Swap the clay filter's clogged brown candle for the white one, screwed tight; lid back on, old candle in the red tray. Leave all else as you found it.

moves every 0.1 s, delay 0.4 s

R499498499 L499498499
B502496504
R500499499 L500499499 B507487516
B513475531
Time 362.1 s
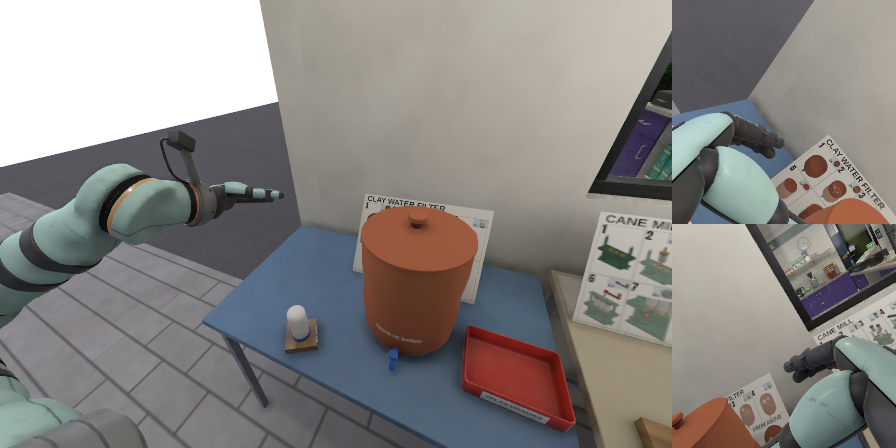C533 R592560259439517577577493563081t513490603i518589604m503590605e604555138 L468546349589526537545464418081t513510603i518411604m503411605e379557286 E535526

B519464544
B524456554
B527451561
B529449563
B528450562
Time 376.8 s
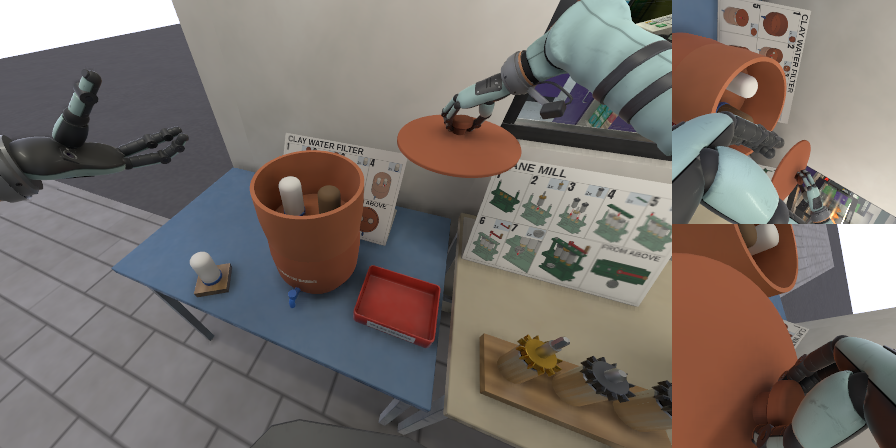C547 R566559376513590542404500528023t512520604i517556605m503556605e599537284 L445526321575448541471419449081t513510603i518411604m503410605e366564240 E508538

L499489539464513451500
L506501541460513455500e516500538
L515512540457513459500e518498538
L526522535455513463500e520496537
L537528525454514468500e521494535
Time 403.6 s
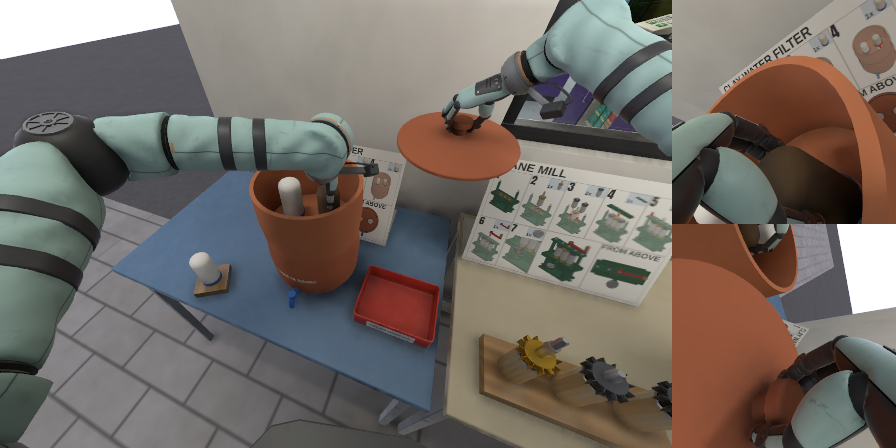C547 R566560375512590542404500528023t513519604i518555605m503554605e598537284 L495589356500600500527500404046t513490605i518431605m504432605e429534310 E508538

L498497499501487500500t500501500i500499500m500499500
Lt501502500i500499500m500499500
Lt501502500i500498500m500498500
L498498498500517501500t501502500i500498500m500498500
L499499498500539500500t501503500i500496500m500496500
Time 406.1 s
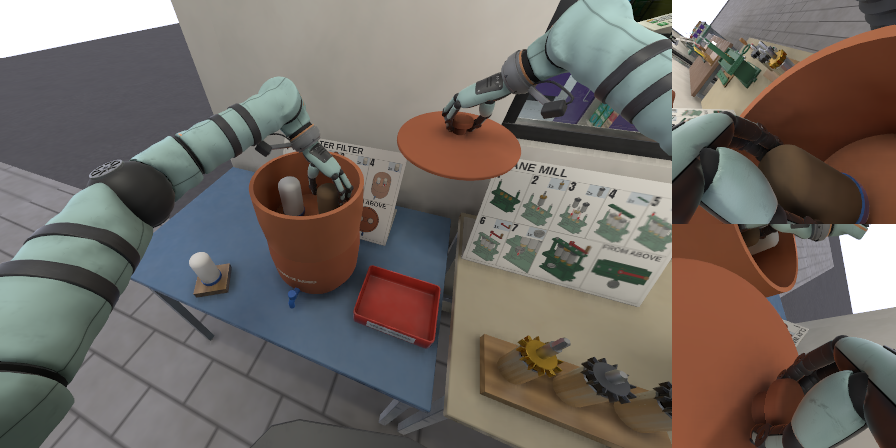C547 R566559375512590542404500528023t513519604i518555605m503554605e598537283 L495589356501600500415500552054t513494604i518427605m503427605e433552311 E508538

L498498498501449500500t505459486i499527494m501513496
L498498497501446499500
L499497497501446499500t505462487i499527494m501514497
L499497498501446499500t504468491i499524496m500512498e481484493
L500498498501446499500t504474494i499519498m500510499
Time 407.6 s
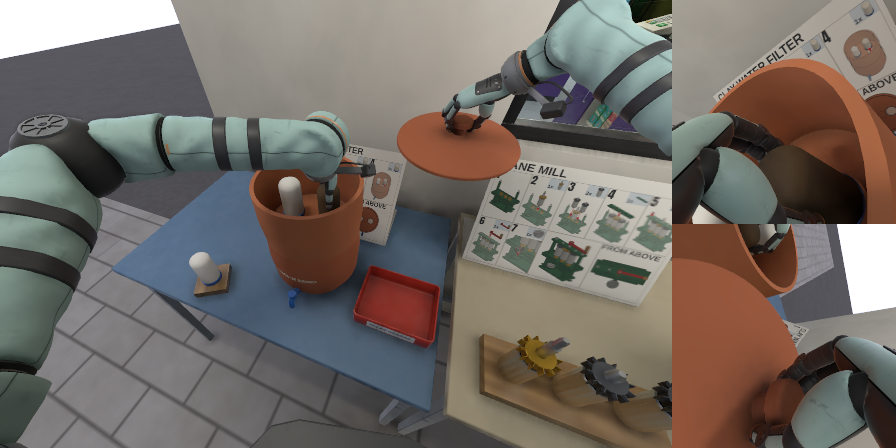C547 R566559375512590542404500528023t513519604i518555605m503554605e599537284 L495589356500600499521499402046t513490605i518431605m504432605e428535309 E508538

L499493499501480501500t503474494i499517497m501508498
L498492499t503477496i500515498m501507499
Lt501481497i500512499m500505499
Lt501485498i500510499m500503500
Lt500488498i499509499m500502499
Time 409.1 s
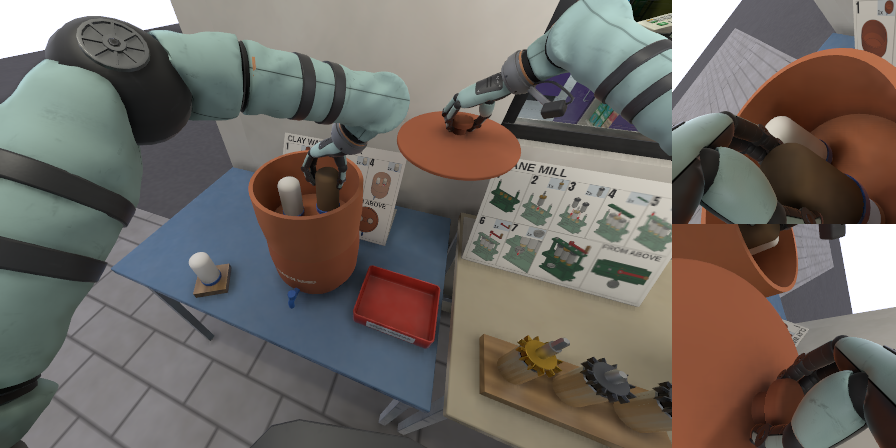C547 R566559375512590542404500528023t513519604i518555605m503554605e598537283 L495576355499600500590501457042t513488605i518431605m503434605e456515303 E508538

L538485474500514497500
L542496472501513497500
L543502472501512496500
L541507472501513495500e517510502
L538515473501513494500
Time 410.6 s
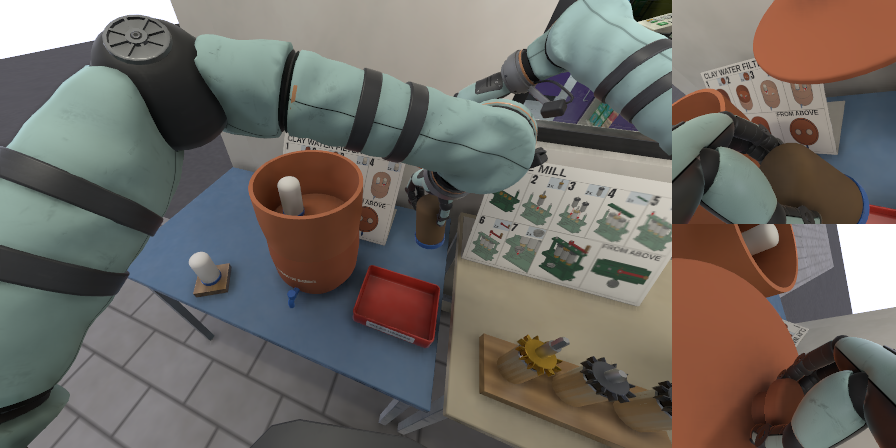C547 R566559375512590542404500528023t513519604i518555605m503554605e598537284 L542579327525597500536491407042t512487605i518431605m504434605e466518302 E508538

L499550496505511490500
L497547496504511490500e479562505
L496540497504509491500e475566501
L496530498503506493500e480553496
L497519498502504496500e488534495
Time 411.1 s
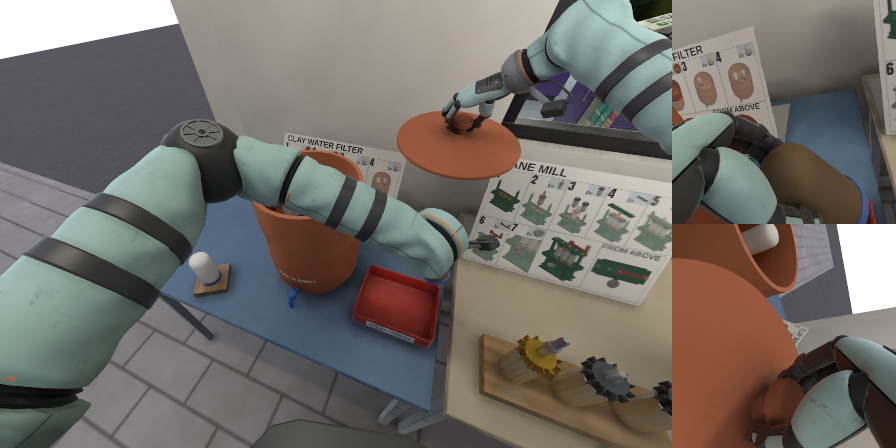C547 R566559375512590542404500528023t513519604i518555605m503554605e598537284 L547607324542591500512494401042t512487605i518431605m503434605e462540309 E508538

L498508498
L498501498
hold
hold
hold
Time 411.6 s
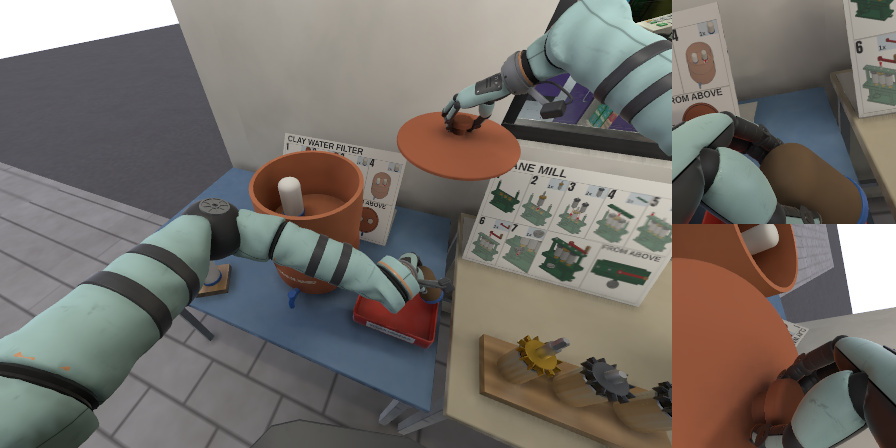C547 R566559375512590542404500528023t513519604i518555605m503554605e599537284 L548627324553585498497499400042t512487605i518431605m503434605e453567309 E508538

hold
L499497500
Lt506457482
hold
hold
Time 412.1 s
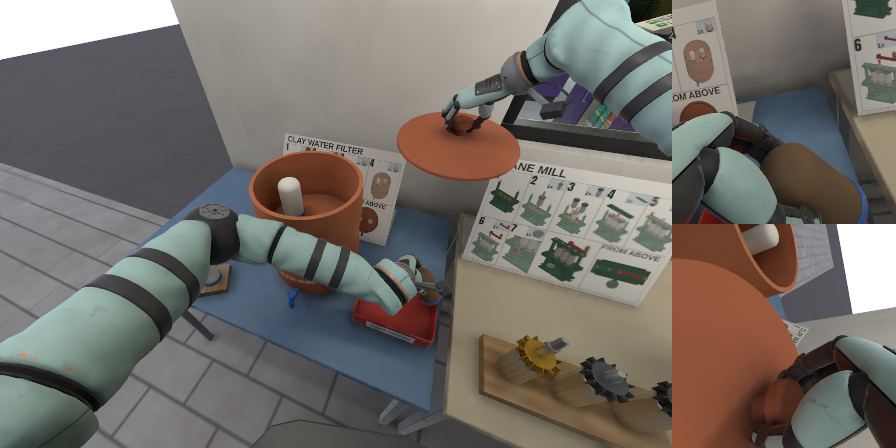C547 R566560375512590542404500528023t513519604i518555605m503554605e598537284 L547627324554584498497500400042t512487605i518431605m503434605e452568309 E508538

L498509498501500499500e497516496
L497520497501501499500e496529492
L497525496500501499500e498527492
L496526497
L492522498e494521492
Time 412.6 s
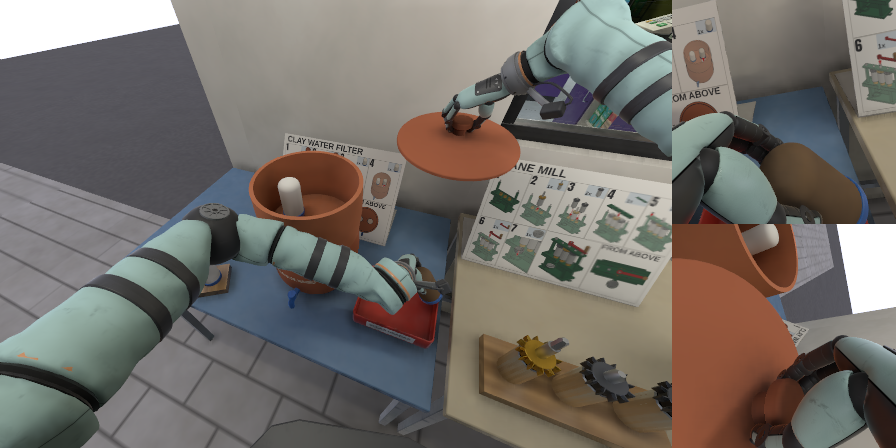C547 R566560375512590542404500528023t513519604i518555605m503554605e598537284 L547627324554584498497500400042t513487605i518431605m503434605e453568309 E508538

L487516498e487520492
L483511498
L480508499
L481511499
L483513500
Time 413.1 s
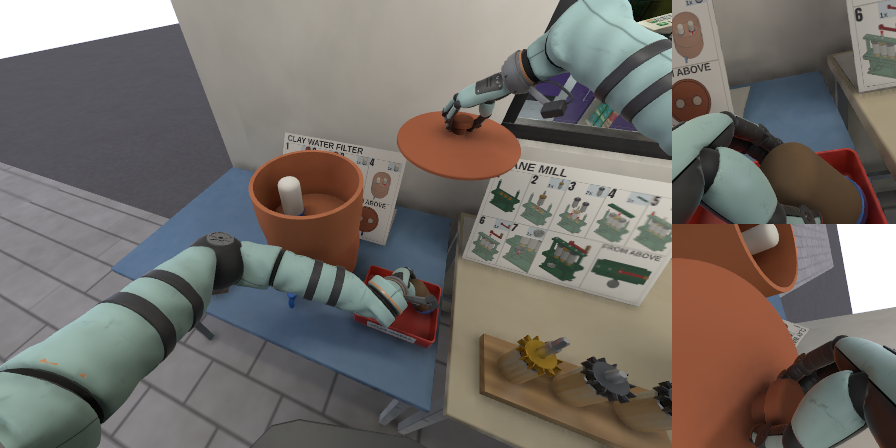C547 R566559375512590542404500528023t513519604i518555605m503554605e598537284 L546641323554584498496500400042t513487605i518431605m503434605e450581304 E508538

L485516500
L486518499
L489516499t502458483e495505497
L491514499t500467490i499525495m500512497e498503498
L495508499t500488498i500509499m500504499
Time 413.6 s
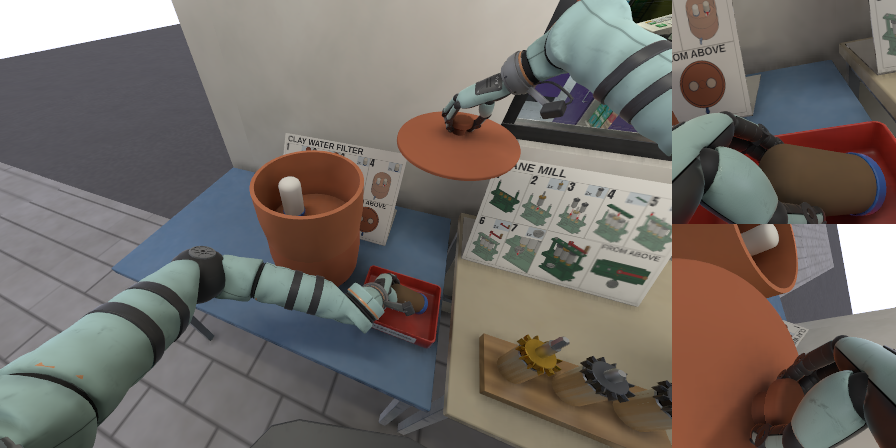C547 R566559376512590542404500528023t513519604i518555605m503554605e599537284 L537647324555583498496500400042t516487605i518431605m504434606e441587303 E508538

L498502499t501500500i500499500m500499500
Lt501501500i500498500
Lt501501500i500498500m500498500
Lt501501499i500498500m500498499
Lt500505499i500495500m500495499
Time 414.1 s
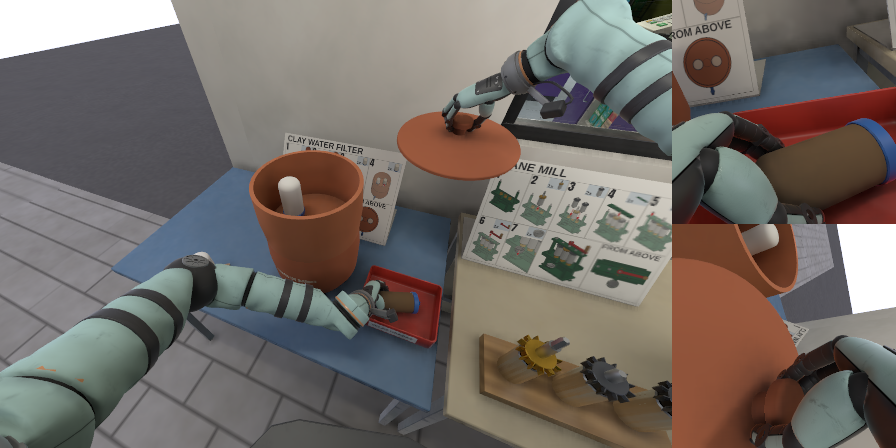C547 R566559375512590542404500528023t513519604i518555605m503554605e598537284 L531655324555583498496500400043t515487605i518431605m504433606e438590301 E508538

Lt499512499i500490500m500489499
Lt498514499i500489500m500486499
L499490498t498506500i500495500m500494500
L499476498t498502501i500496500m500497500
L498462499500499500500t499499501i499500500m500502500e495479510
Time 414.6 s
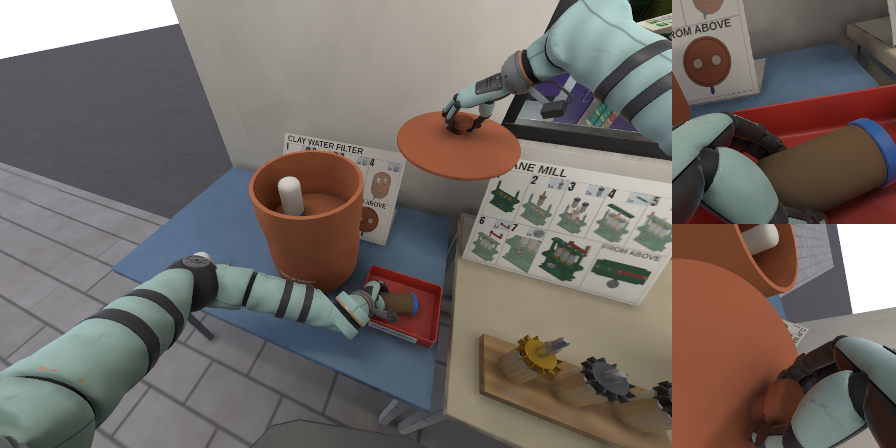C547 R566559375512590542404500528023t513519604i518555605m503554605e598537284 L531655324555584498496500400051t515491604i518427605m504429606e438590300 E508538

L497452500499498502500i500501500e496471514
L495447499498497503500i500504500e496468514
L491446500498496504500e495466513
L488446501498495505500e495463511
L486446501498495505500e495461510
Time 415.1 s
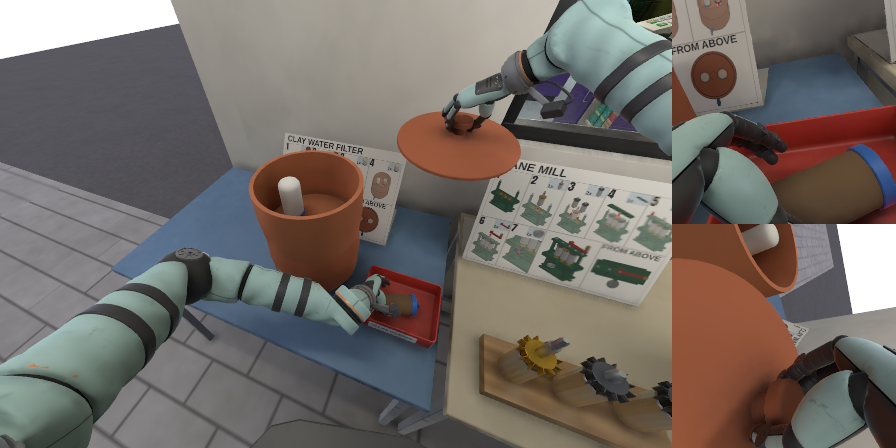C547 R566559375512590542404500528023t513519604i518555605m503554605e598537284 L531646324555584498497500400071t513502604i518416605m503419605e436585303 E508538

L486446501498495505500e495459508
L486446501497495506500
L486445501497495506500
L485446500497495505500
L483447501498494505500
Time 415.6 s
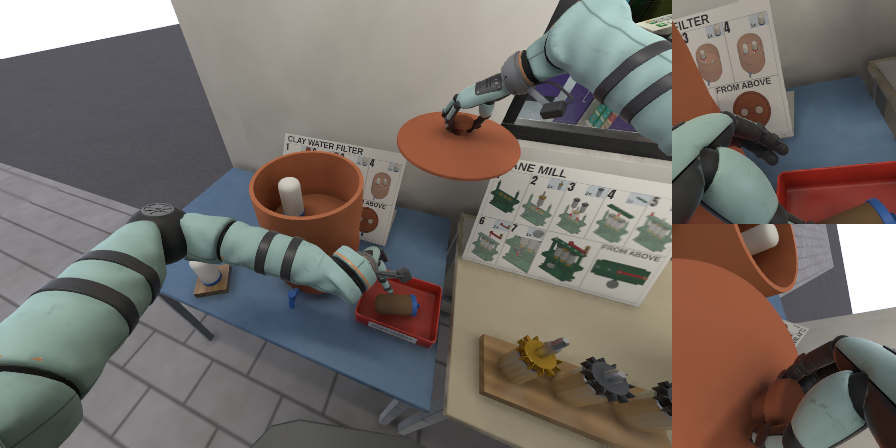C547 R566559375512590542404500528023t513519604i518555605m503554605e598537284 L526618325548588499505497400069t513502605i518420605m503420605e433566309 E508538

L479448502498494506500
L473452503497494506500
L466457504497493506500
L460464506498493507500
L454473507498494507500
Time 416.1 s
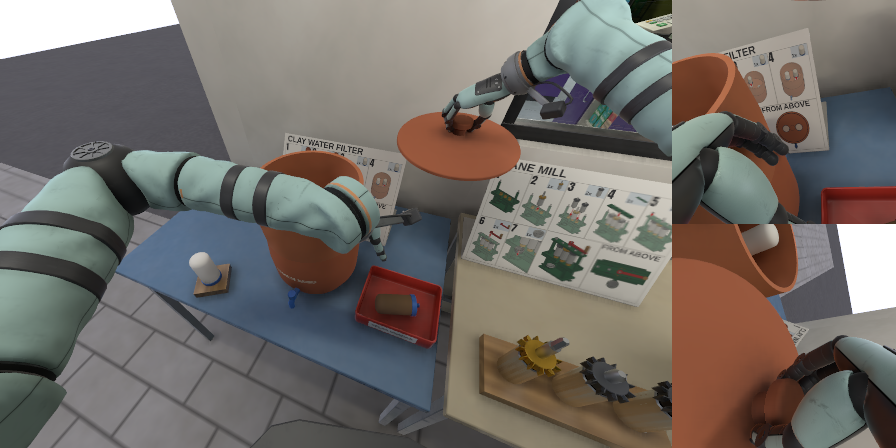C547 R566560375512590542404500528023t513519604i518555605m503554605e598537284 L518589326540592500515493401069t513502605i518420605m503420605e430542311 E508538

L450481507498494506500
L447489508499493505500
L447494508499494505500
L447497508499494505500
L446499508499494505500
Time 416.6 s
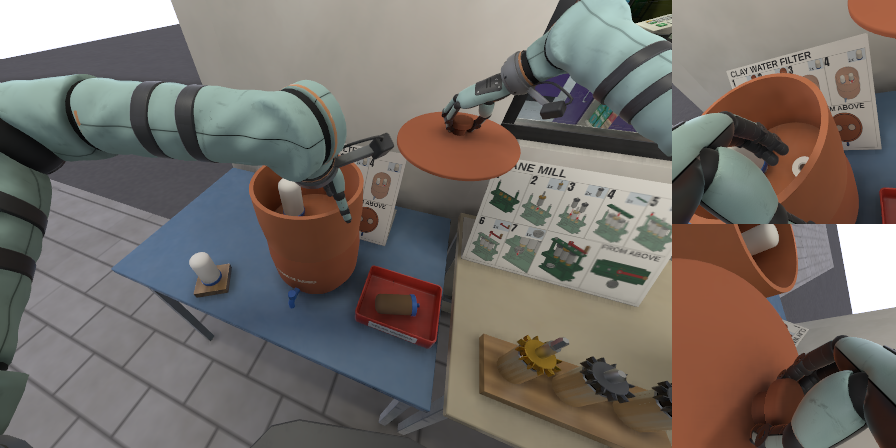C547 R566560375512590542404500528023t513519604i518555605m503554605e598537284 L498569330529596500528492404069t513502605i518420605m504420605e417524303 E508538

L447499508499494505500
L447498508499494506500
L447498507500495506500
L448499507500495505500
L448499507499494505500
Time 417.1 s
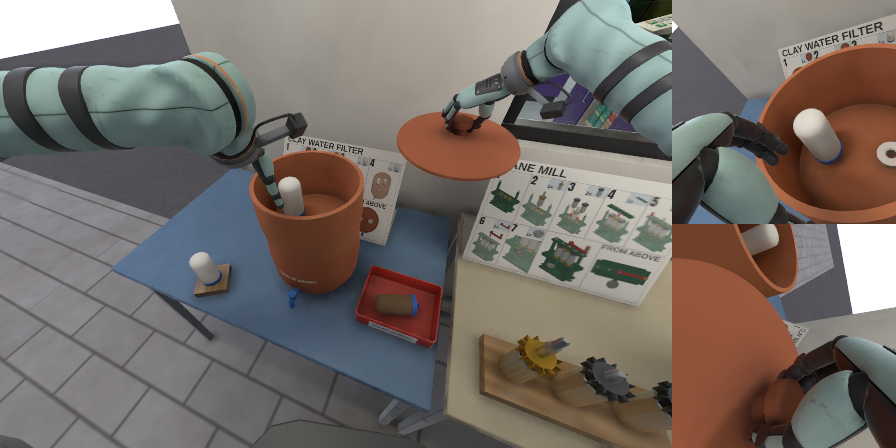C547 R566559375512590542404500528023t513519604i518555605m503554605e599537284 L472567334522598501538492408069t513502605i518420605m504420605e397523291 E508538

L448499508499494505500
L448500508500494505500
L450506507500493505500
L452514507499491505500
L458524506499489504500
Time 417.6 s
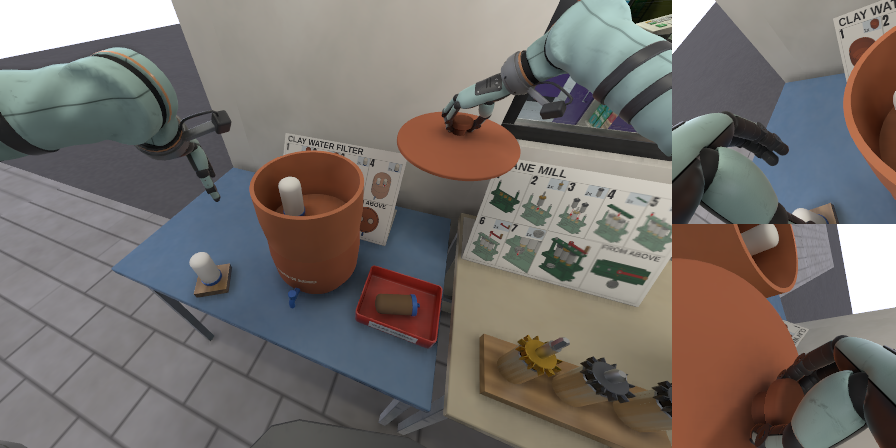C547 R566559375512590542404500528023t513519604i518555605m503554605e599537284 L440567340512599501549495413069t513502605i518420605m504420605e383525277 E508538

L466534504500487504500
L476542503500486503500
L486548501500486502500
L494551500501487501500
L499551499501487500500
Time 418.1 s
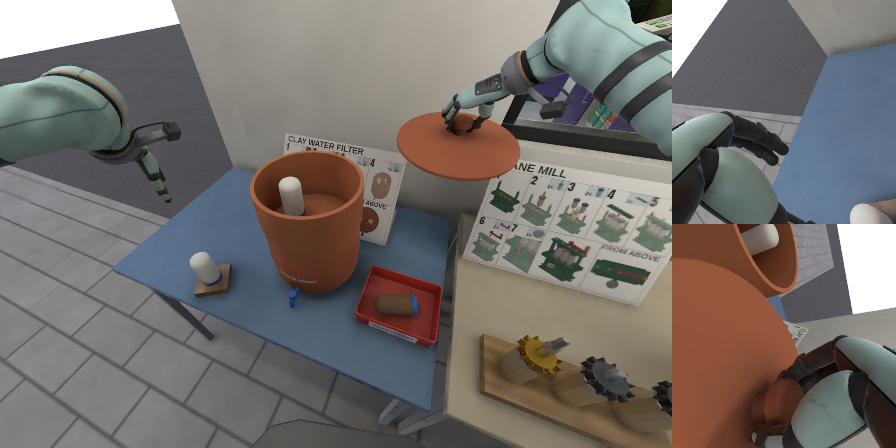C547 R566559376512590542404500528023t513519604i518555605m503554605e599537284 L413574345504600500562498421069t513502605i518420605m504420605e377528268 E508538

L501549498501488500500
L502546498500489500500
L501538498500490500500
L500527498501493500500
L501516498501496500500
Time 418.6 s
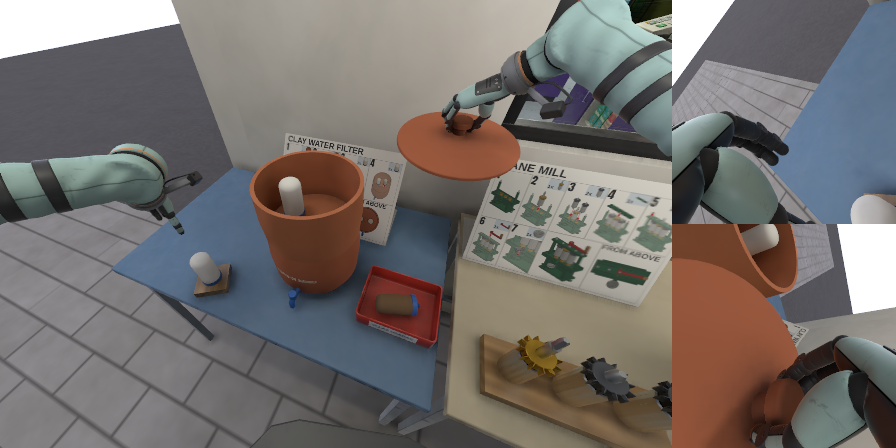C547 R566559376513590542404500528023t513519604i518555605m503554605e599537284 L405601347501600500580499440069t513502605i518420605m504420605e379537274 E508538

hold
L500499498
hold
hold
hold
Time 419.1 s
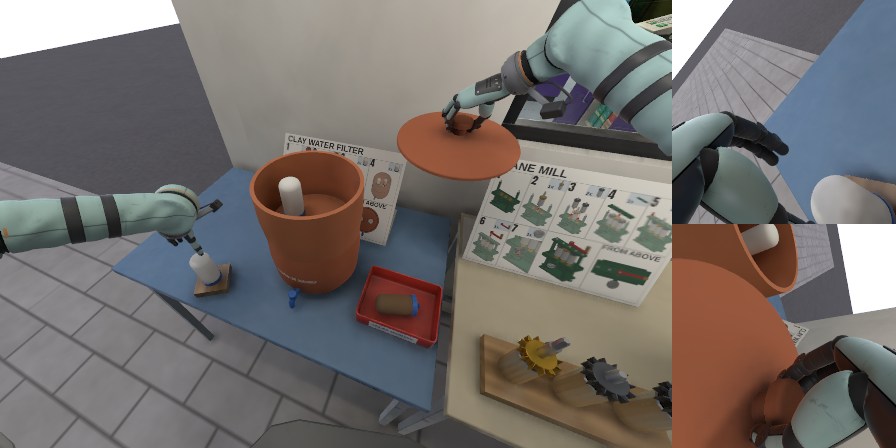C547 R566559375513590542404500528023t513519604i518555605m503554605e599537284 L405621346501600500589499454069t513502605i518420605m504420605e382546281 E508538

hold
L502498498
hold
hold
hold
L500510499
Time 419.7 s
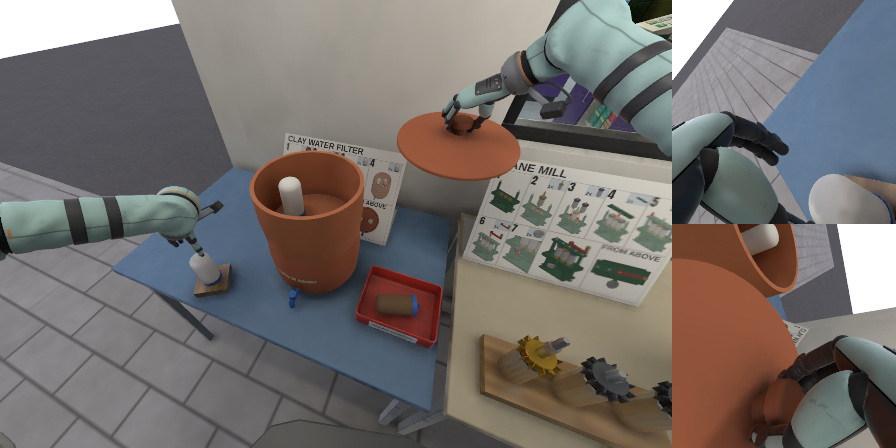C547 R566559375513590542404500528023t513519604i518555605m503554605e599537284 L405621346501600500589500454069t513502605i518420605m504420605e382546282 E508538

L500522499t500498500i500502500m500503500
L500527499t500497500m500501500e507514509
L501529499t500489501i500507501m500504500
L500525498t500496500i500504500m500504500
L500519498t500496500i500504500m500505500
L500509498t500499499m500505500
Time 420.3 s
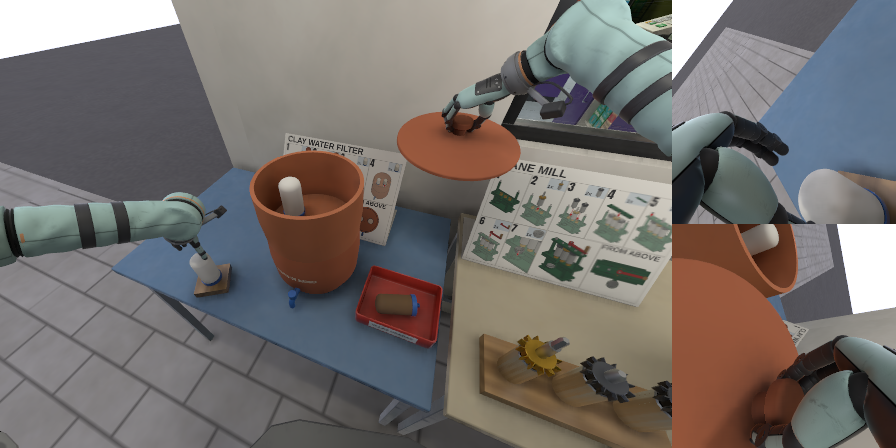C547 R566559375512590542404500528023t513519604i518555605m503554605e599537284 L406626347501600500589499454068t513501605i518421605m504421605e383549283 E508538

Lt500498499i500503499m500505500
L500498499500499500500t500497500i500504500m500505500
L500498499t500495500i500504500m500505500
Lt500495500i500505500m500505500
Lt499500500i500505500m500505500
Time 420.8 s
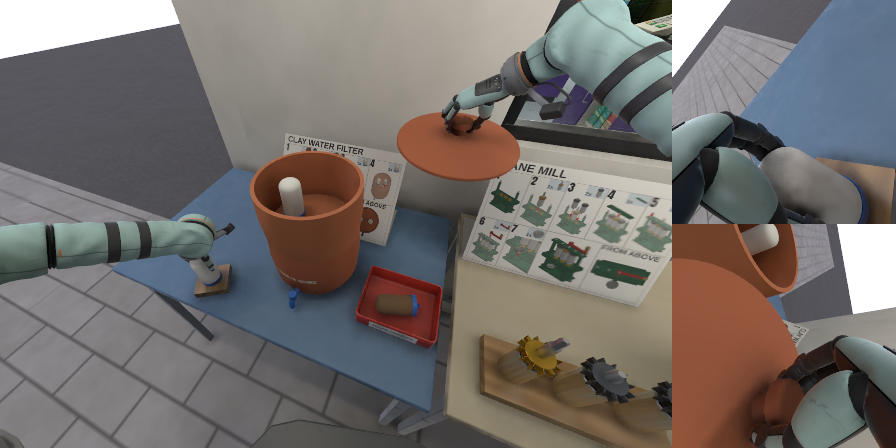C547 R566560376513590542404500528023t513519604i518555605m503554605e599537284 L406639347501600500589499454055t513494605i518427606m504427605e386555286 E508538

Lt500496500i500503500m500501500
Lt501483498i500509499m500505499
Lt502471494i500515497m500507498
Lt502468493i499518497m500510498
L500496498t502468492i499520496m500512497
L500488498
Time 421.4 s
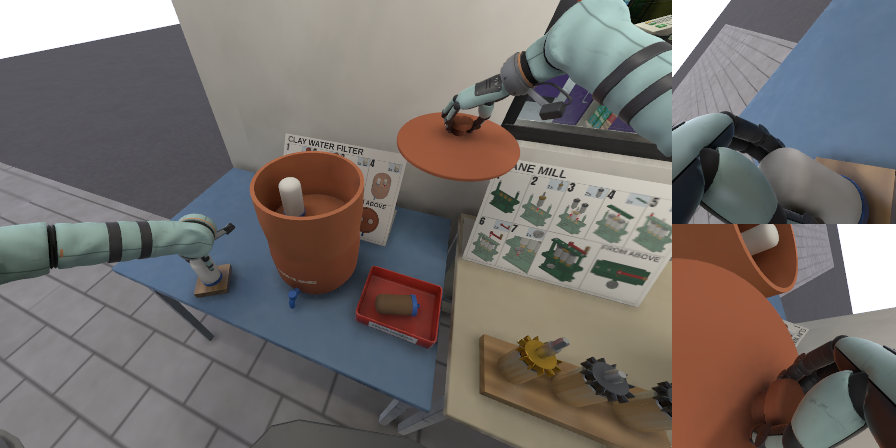C547 R566560376513590542404500528023t513519604i518555605m503554605e599537284 L406639347501600500589499455048t513493604i518432605m504433605e386555286 E508538

L500478499t503469492
L501466498500501500500
L502455498
L507449499500502500500
L512447500500504500500
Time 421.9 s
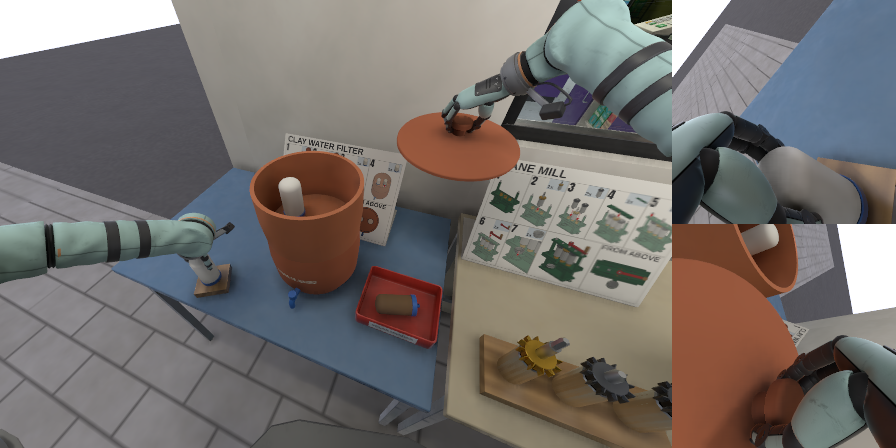C547 R566560376513590542404500528023t513519604i518555605m503554605e599537284 L406637347501600500589499455044t513489604i517432605m503433605e385554286 E508538

L516447500500504501500
L518447501500504501500
L519447501500504500500
L519448500500504500500
L519448500499504500500
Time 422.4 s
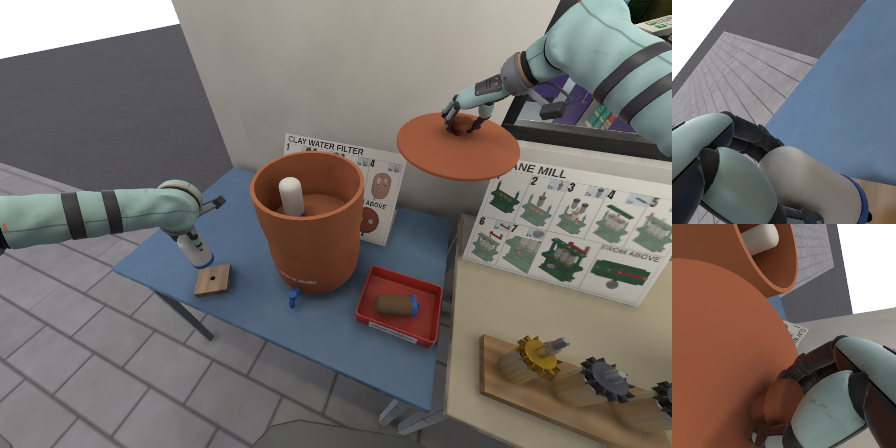C547 R566560376513590542404500528023t513519604i518555605m503554605e599537284 L409615347501600500587499451044t513489605i517432605m503433605e382543282 E508538

L519447500499504500500
L519447501500503500500
L520448501500503500500
L524451501500504500500
L529455501500504500500
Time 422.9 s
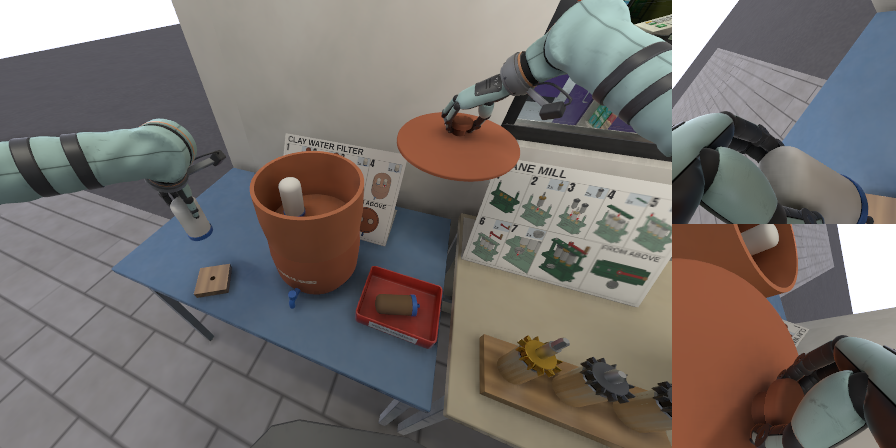C547 R566560376513590542404500528023t513519604i518555605m503554605e599537284 L419587348500600500583500445044t513489605i517432605m503433605e384533282 E508538

L538463502500504500500t501469492m501512497
L545472502500504501500
L549483503500504500500
L552492503501504500500e540486520
L552496503501504500500e543486518
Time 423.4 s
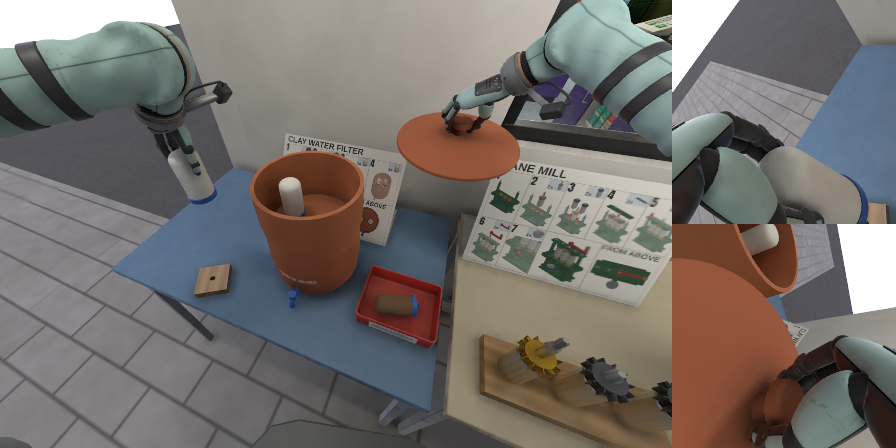C547 R566560376513590542404500528023t513519604i518555605m503554605e599537284 L431560349501600500579500439044t513489605i517432605m503433605e392523286 E508538

L552497503500504500500
L552498503501504499500
L552498503501503499500
L551500503501503500500
L549505503501504500500e546511513
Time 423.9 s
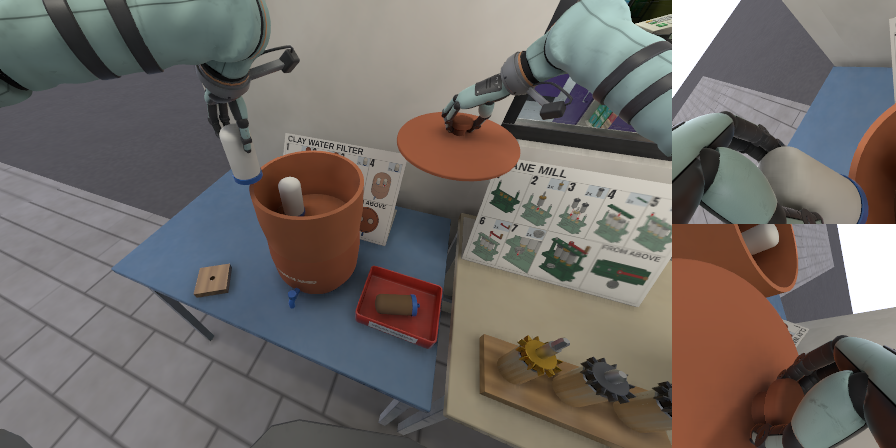C547 R566560375512590542404500528023t513519604i518555605m503554605e599537284 L459553352499600500574500433044t513489605i517432605m503433605e412513296 E508538

L540519503
L527534502500502499500
L512544500
L502547498
L498542498e497531510
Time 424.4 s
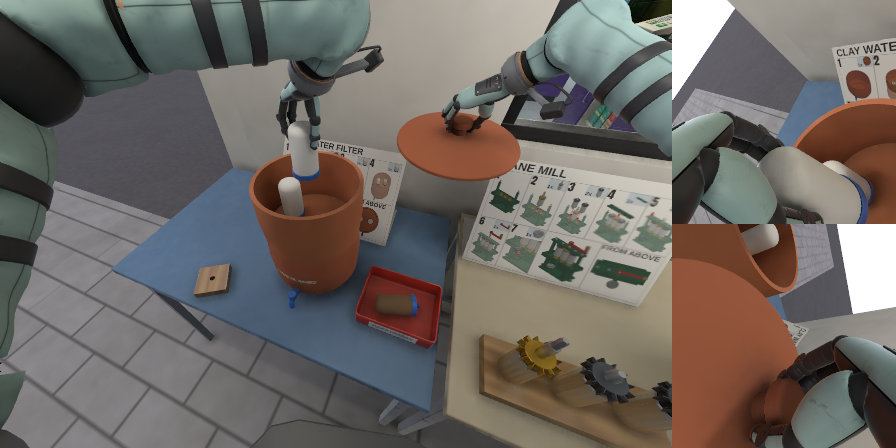C547 R566560375512590542404500528023t513519604i518555605m503554605e598537284 L487554355499600500570501428044t513489605i517432605m503433605e437512303 E508538

L497533498e496528508
L498525498e499520505
L499518498e501514503
L499509497
hold
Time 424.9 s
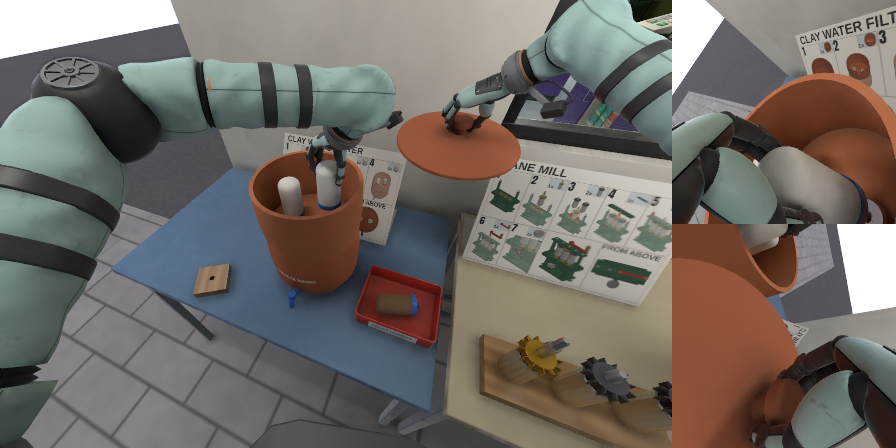C547 R566559375512590542404500528023t513519604i518555605m503554605e599537284 L496577356499600500569500427044t513489605i517432605m503433605e443525308 E508538

hold
hold
hold
hold
L497497498
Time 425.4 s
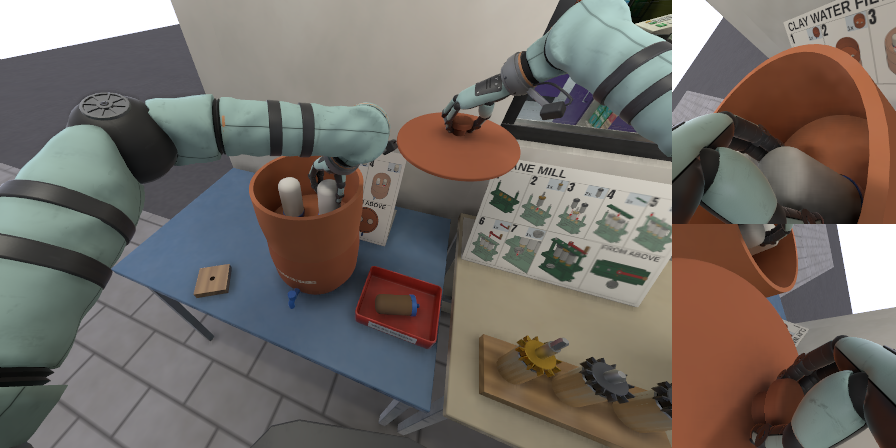C547 R566560375512590542404500528023t513519604i518555605m503554605e599537284 L495587356499600500569500427044t513489605i517432605m503433605e443531310 E508538

hold
hold
hold
L499501497
L500504497
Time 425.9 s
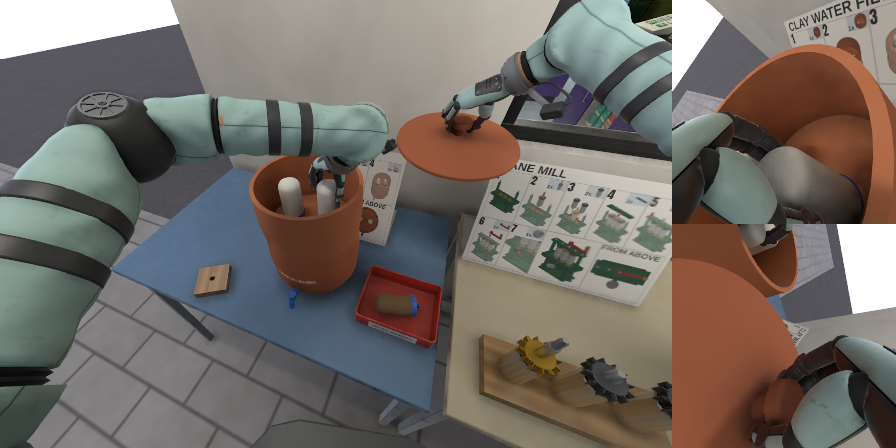C547 R566560375512590542404500528023t513519604i518555605m503554605e598537284 L495586356499600500569500427044t513489605i517432605m503433605e442531310 E508538

L500505497
L499504497501504500500
L499502498500523499500
L499500498499544499500
L499500497500553500500
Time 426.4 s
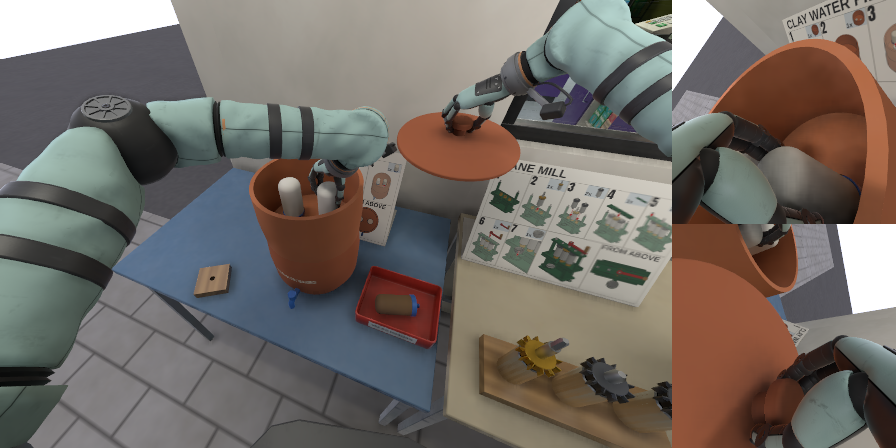C547 R566560375512590542404500528023t513519604i518555605m503554605e599537284 L495588356499600500569500427044t513489605i517432605m503433605e443532310 E508538

L499500498500554500500
L499500498500555499500
L499500498500555499500
L499500498500555499500
L499500498500554499500
